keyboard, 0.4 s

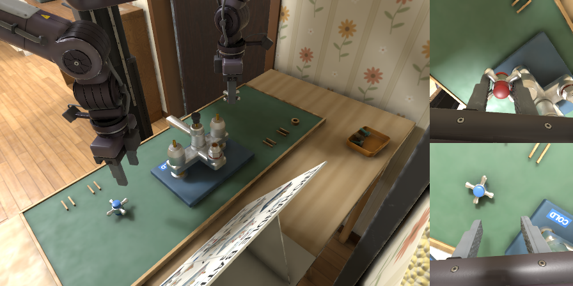R -214 454 429, 0 100 0, 17 0 98, 52. L 32 412 665, 0 100 0, 0 0 -100, 30. Base. Camera 580, -2 66 75, 100 4 0

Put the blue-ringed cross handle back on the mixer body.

R> a34 f42 s26 q11 L> a33 r11 s41 x30
